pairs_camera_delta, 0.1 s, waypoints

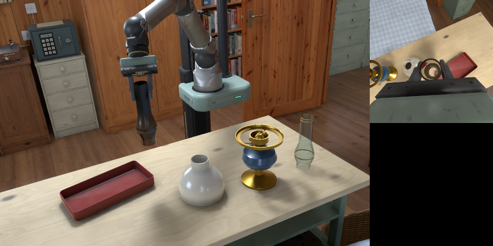R -132 -83 1108, 11 98 -18, -99 10 -3, 43. Base. Camera 1567, -8 -89 -45

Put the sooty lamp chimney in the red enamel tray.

position x=-44 y=+29 z=+13 rotation rx=-0.1 ry=+0.4 rz=+0.4 grip=-5 | base forward=+0 left=+1 turn_left=+0.0
